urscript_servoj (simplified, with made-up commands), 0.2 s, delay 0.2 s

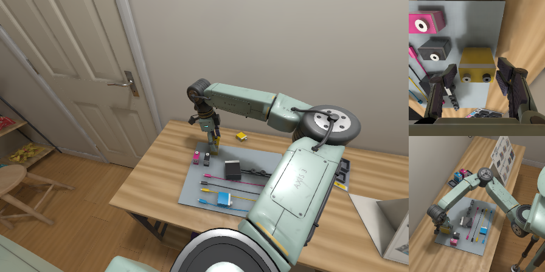R joints 31 108 -88 106 -78 101 -23, 673 128 75, 4 -26 -96, 99 13 0, 75. Torso joints 588. Base. Head 19 43. Camera 235 27 523, 69 24 -68, 33 -95 0
servoj([0.5418, 1.8909, -1.5382, 1.8487, -1.3603, 1.7597, -0.4091])
rq_move(97)
set_torso([0.588])
set_base([0.000, 0.000, 0.0000])
set_head([0.3315, 0.7490])

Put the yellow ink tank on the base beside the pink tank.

servoj([0.5425, 1.8886, -1.5406, 1.8502, -1.3634, 1.7568, -0.4085])
rq_move(146)
set_base([0.000, 0.000, 0.0001])
